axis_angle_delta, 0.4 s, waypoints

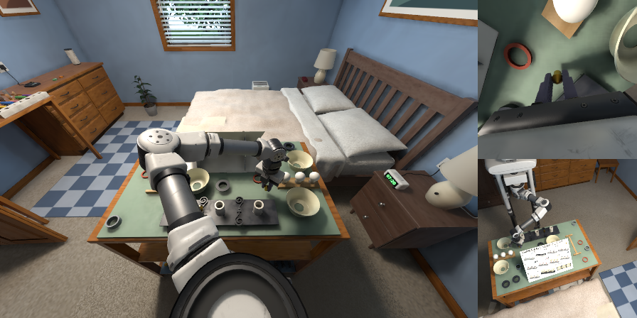R 672 -126 62, 0 0 -100, -64 -77 0, 20. Base. Head 0 45. Camera 252 0 659, 71 0 -71, 0 -100 0

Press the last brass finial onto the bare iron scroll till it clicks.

position: -5.6 6.6 5.6; rotation: 0.29 0.94 0.19 0.2; gripper: 0.0
base: 0.0 0.0 0.0
